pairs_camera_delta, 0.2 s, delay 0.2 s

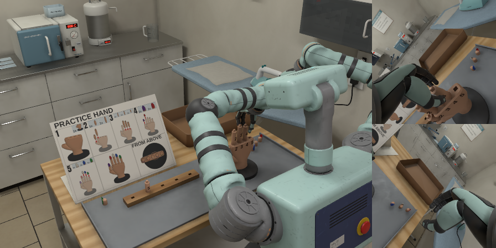R 388 -121 1437, 3 87 49, -61 -37 70, 28, tips 13 19 104, 18 60 105, 3 60 105. L 223 14 1366, 1 87 50, 51 43 -75, 27, tips 13 -20 104, 18 -59 105, 3 -60 105. Base. Camera 881, -3 -87 -49

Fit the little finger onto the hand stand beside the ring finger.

R: position x=+0 y=+0 z=+0 grip=+1 thumb thumb_x=+0 thumb_y=+0 thumb_z=+0 index index_x=+0 index_y=+0 index_z=+0 middle middle_x=+0 middle_y=+1 middle_z=+0 | L: position x=-28 y=-34 z=-31 grip=+1 thumb thumb_x=+0 thumb_y=+0 thumb_z=+0 index index_x=+0 index_y=+0 index_z=+0 middle middle_x=+0 middle_y=+0 middle_z=-1 | base forward=+0 left=+0 turn_left=+0.0
